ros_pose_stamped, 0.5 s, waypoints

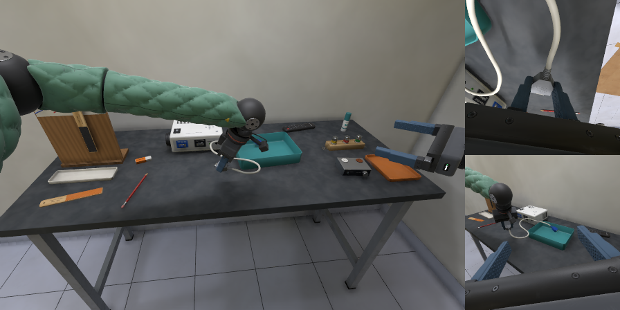R 552 -429 274, 79 59 -14, 61 -76 22, 110. L 728 -41 94, 18 35 -92, -89 46 0, 33. Camera 153 -9 532, 82 -9 -57, -11 -99 0
right_pose: {position: {x: 0.5521, y: -0.4288, z: 0.2740}, orientation: {x: -0.686, y: -0.316, z: -0.641, w: 0.138}}
right_gripper: {position: 0.1100}
left_pose: {position: {x: 0.7282, y: -0.0415, z: 0.0939}, orientation: {x: -0.506, y: 0.838, z: 0.105, w: 0.172}}
left_gripper: {position: 0.0327}

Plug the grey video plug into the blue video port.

right_pose: {position: {x: 0.5526, y: -0.4280, z: 0.2742}, orientation: {x: -0.686, y: -0.315, z: -0.641, w: 0.138}}
left_pose: {position: {x: 0.8036, y: 0.0499, z: 0.0742}, orientation: {x: -0.245, y: 0.948, z: 0.050, w: 0.196}}
left_gripper: {position: 0.0227}
